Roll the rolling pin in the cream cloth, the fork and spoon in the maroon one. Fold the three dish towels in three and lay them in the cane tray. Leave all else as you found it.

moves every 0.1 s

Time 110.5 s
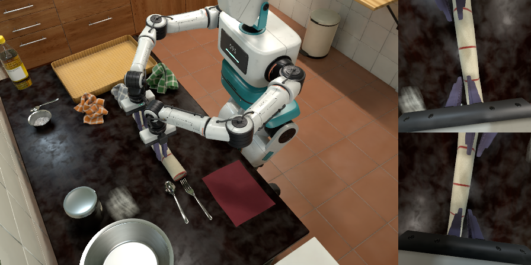C550 R441770487499600499414499448015e457695560 L463773449500600500585499552015e532699420

R500495500501500499500
hold
R500501500
R501501501500500500540
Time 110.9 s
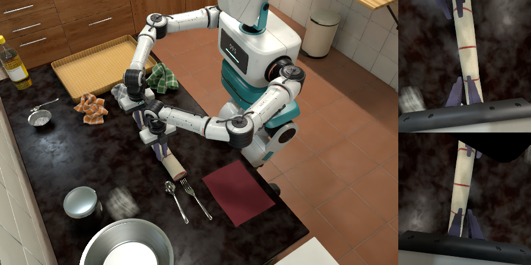C550 R441769487500600500414500448015e457694560 L463773449500600500585499552015e532699420

R503501502499500502540
R507501504497500504540
R509501505497500505540
R509501506497500505540
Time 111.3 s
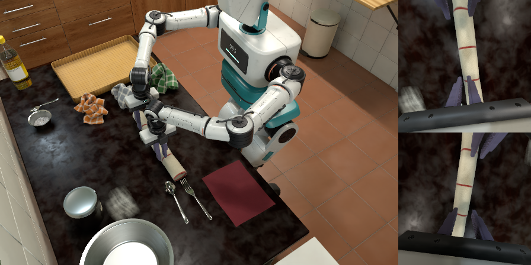C550 R444769489495600497415494448053e456693565 L463773449500600500585499552015e532699420

R505501503498500503535
hold
R500500500
hold
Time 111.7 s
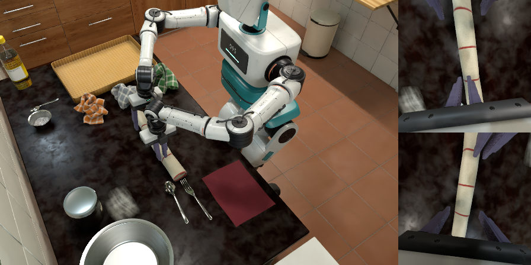C550 R445769489492600495415491448088e455692567 L463773449500600500585499552015e532699420

hold
hold
R500507499
R500514499
